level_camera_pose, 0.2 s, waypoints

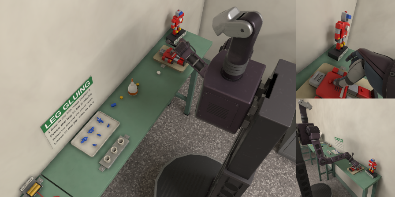R 151 1178 1184, -36 86 36, 55 -11 83, 43, tips 16 2 104, 13 78 105, 5 37 62, -9 34 55, -18 33 50. Base. Camera 1228, 0 81 58, 100 0 0
R538794546464586536555489583043t500500500i500500500m500500500r500500500l500500500 B500500500

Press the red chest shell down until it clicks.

R536791544467587536556487582041t489505499i500494500l501500500
